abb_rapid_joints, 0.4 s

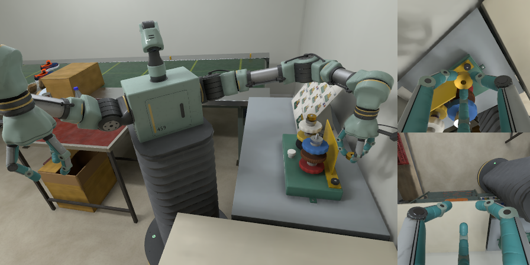R joints 154 55 -122 98 -106 137 57, 380 -356 404, 0 0 -100, -34 94 0, 52, tips 0 -34 146, 30 17 146, -29 17 146. L joints 111 60 -106 74 -119 115 -70, 520 486 195, 1 0 -100, 71 -71 0, 29, tips 0 23 146, 20 -11 146, -19 -11 146. Torso joints 358. Base. Camera 912 -183 736, -79 29 -54, 40 91 -10
T_ROB_R: MoveAbsJ [153.6,54.9,-122.4,98.4,-105.8,137.3,56.8], vmax, fine, tool0;
T_ROB_R: g_MoveTo 51.5;
T_ROB_R: Set_thumb [0.0,-33.8,146.4];
T_ROB_R: Set_index [29.6,16.8,146.3];
T_ROB_R: Set_middle [-29.0,16.6,146.3];
T_ROB_L: MoveAbsJ [110.5,60.1,-106.1,74.2,-119.3,115.3,-70.4], vmax, fine, tool0;
T_ROB_L: g_MoveTo 28.8;
T_ROB_L: Set_thumb [0.0,22.7,145.6];
T_ROB_L: Set_index [19.6,-10.7,146.1];
T_ROB_L: Set_middle [-19.3,-11.1,146.3];
Set_torso [358.0];
Set_base [0.0,0.0,0.0];

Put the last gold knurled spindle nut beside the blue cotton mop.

T_ROB_R: MoveAbsJ [153.5,54.9,-122.4,98.3,-105.8,137.2,56.8], vmax, fine, tool0;
T_ROB_R: g_MoveTo 51.4;
T_ROB_R: Set_thumb [0.0,-33.2,146.7];
T_ROB_R: Set_index [29.3,16.4,146.3];
T_ROB_R: Set_middle [-29.3,16.6,146.3];
T_ROB_L: MoveAbsJ [125.4,67.2,-106.8,89.6,-126.9,134.7,-43.3], vmax, fine, tool0;
T_ROB_L: g_MoveTo 14.2;
T_ROB_L: Set_thumb [0.0,11.4,140.6];
T_ROB_L: Set_index [4.3,-2.7,138.5];
T_ROB_L: Set_middle [-4.4,-2.9,138.7];
